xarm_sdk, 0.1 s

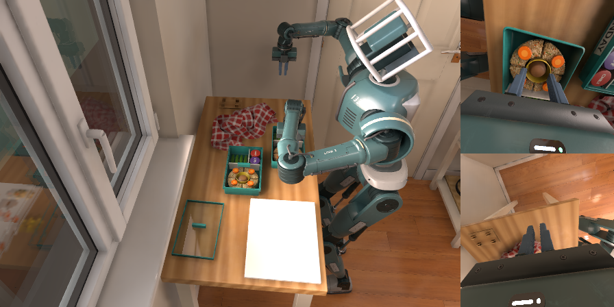R 359 -401 154, -1 -1 -100, -100 1 1, 13. L 330 21 54, 1 0 -100, 100 0 1, 42. Base. Camera 438 1136 1099, 9 -71 -70, -100 -10 -3
right.set_servo_cartesian([359.0, -400.5, 153.5, 179.7, -0.3, -90.8])
right.set_gripper_position(97)
left.set_servo_cartesian([330.4, 21.4, 54.1, 179.6, 0.1, 89.9])
left.set_gripper_position(325)
base.move(0.0, 0.0, 0.0)

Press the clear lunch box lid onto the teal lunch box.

left.set_servo_cartesian([342.2, 36.0, 76.3, 178.9, 0.9, 93.4])
left.set_gripper_position(302)
